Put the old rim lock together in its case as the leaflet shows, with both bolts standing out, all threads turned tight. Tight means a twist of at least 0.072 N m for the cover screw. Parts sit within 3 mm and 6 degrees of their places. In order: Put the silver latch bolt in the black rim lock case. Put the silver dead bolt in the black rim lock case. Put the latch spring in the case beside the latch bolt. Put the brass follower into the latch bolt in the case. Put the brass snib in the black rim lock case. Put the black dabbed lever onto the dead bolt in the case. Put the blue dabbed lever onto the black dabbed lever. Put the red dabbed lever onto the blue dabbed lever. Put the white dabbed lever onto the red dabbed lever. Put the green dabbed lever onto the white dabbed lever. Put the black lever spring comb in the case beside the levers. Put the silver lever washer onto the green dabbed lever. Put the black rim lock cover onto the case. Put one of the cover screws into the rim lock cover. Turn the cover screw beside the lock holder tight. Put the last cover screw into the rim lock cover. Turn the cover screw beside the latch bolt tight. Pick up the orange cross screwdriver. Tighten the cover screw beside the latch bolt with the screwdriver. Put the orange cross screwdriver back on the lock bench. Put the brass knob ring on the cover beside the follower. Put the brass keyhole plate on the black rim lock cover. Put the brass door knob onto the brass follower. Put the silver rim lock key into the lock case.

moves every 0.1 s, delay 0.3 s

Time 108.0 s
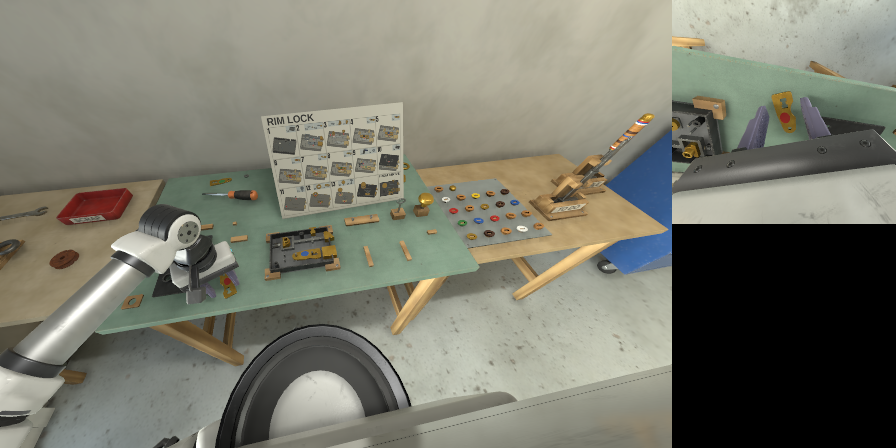C550 R431630306501600499417500444045e410573219 E490550

R500505500
R500502500
hold
R500500500500500500460
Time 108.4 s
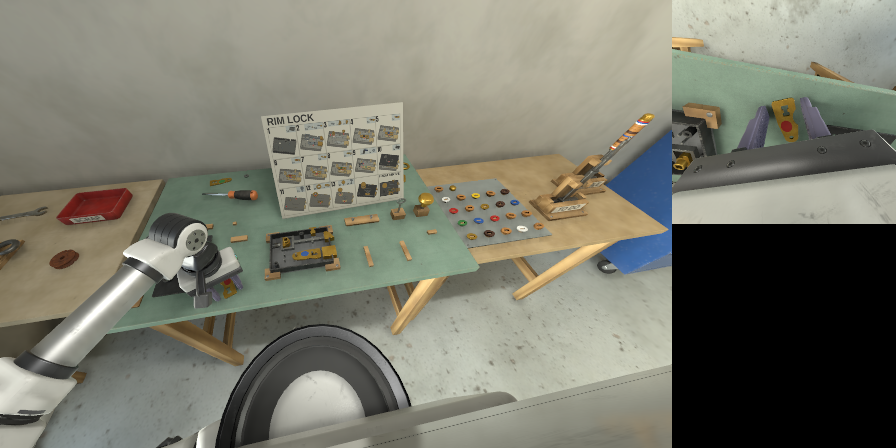C550 R431634306501600499417500444045e410574219 E490550

R500500500500500500460
R500500500500500500460
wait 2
R500500500500500500467
hold
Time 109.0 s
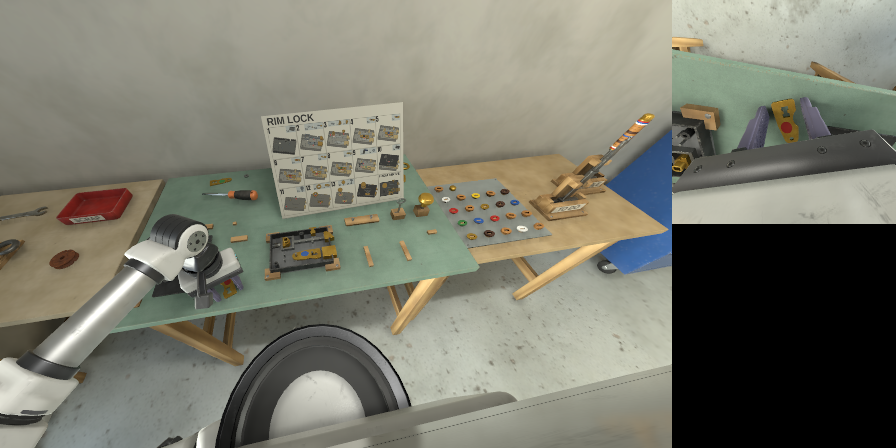C550 R431635306500600499417500444033e410574219 E490550

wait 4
R501490501
R506480503500497500500
R523476512500486500500
R542480521500474500500
R555485528500466500500
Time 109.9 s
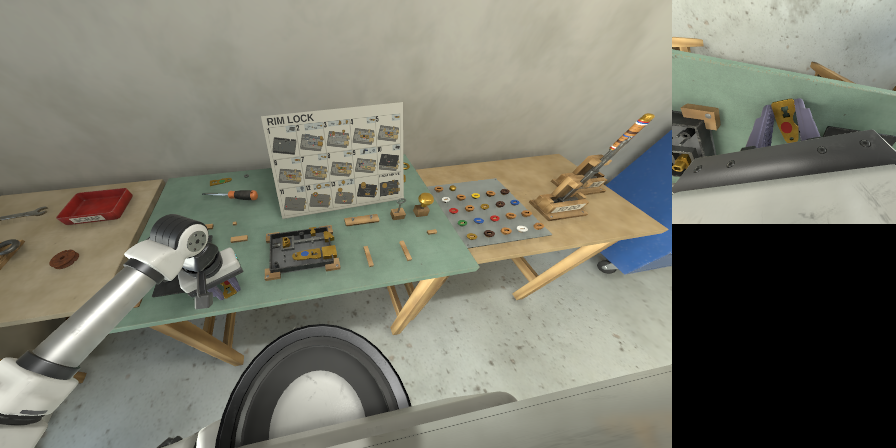C550 R432632307500600499417500444030e409572220 E490550

R559487530500463500500e492489563
R561489531500462499500e497489569
R560491531501462499500
R556494529501464500500
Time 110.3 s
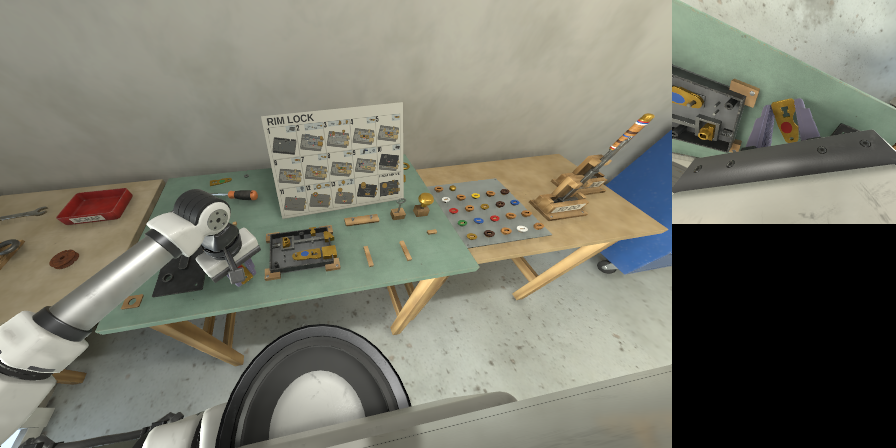C550 R448625315500600499442499418030e406566240 E490550

R551496526501467500500
R543501522500472499500
R535505518500477499500
R523512512500485499500
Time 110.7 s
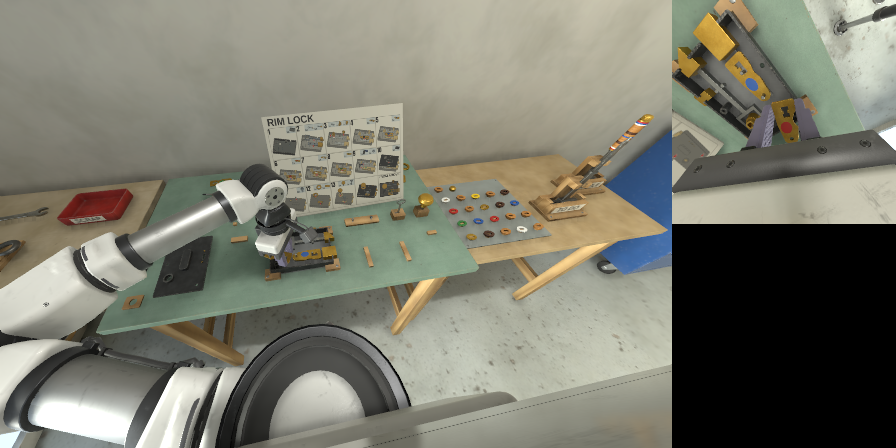C550 R471622327500600499489499401030e408561267 E490550

R512515506501492500500
R503512502
hold
R500500500
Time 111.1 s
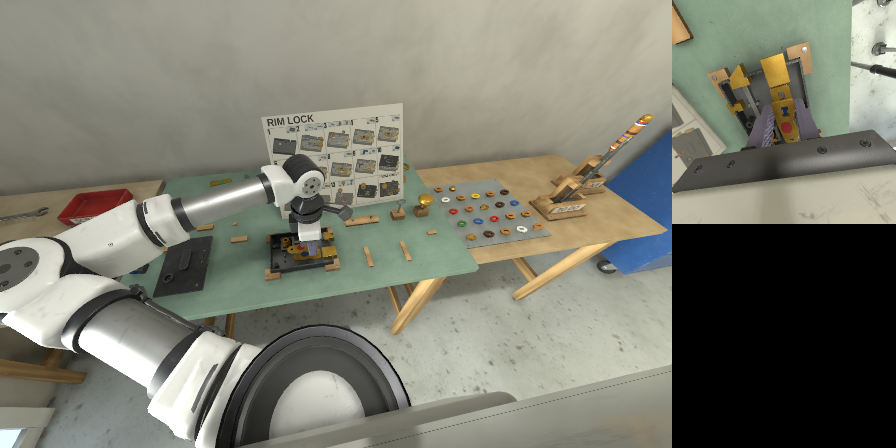C550 R484625334501600499517498401030e412561279 E490550

hold
hold
hold
R500503500500499500500
R500506501
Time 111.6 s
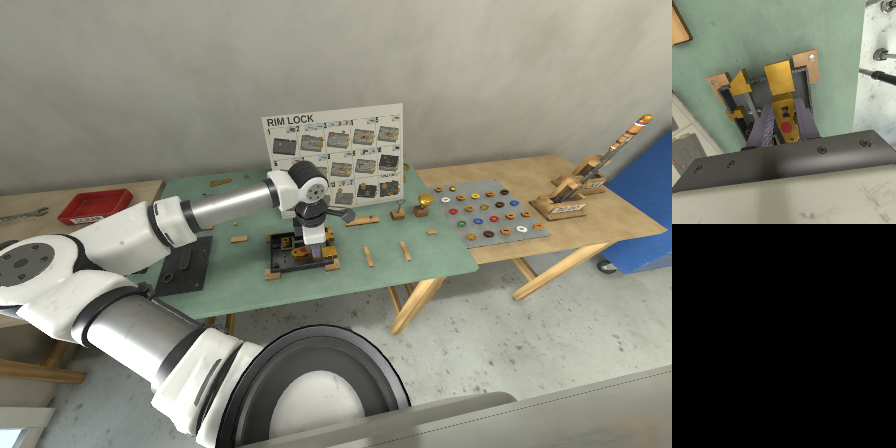C550 R484627334501600499518499402030e412561280 E490550

R500507500
R500506500
R500507500
R500509500
R500507500
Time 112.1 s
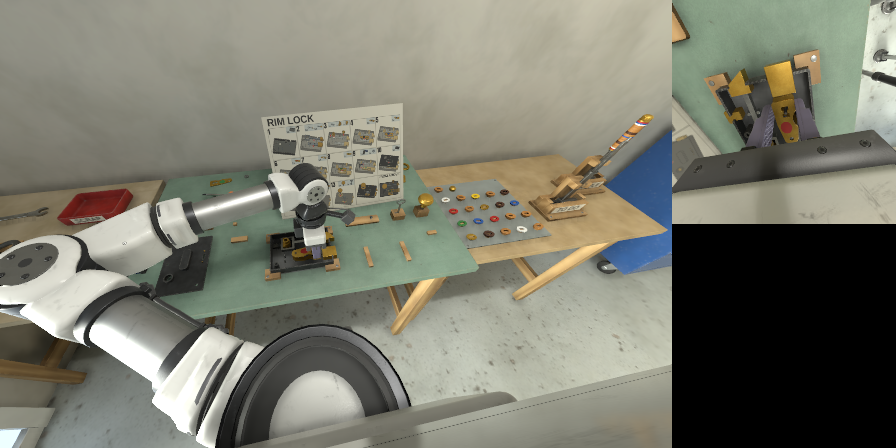C550 R484629334501600499519499402030e412562280 E490550

hold
hold
R500500500500500500510
R500500500500500500507
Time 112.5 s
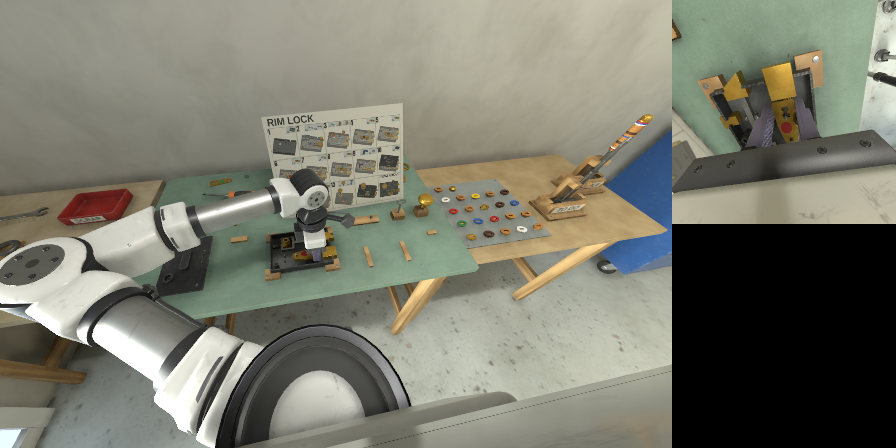C550 R484632334501600499519499402030e412564280 E490550

hold
hold
hold
hold
hold
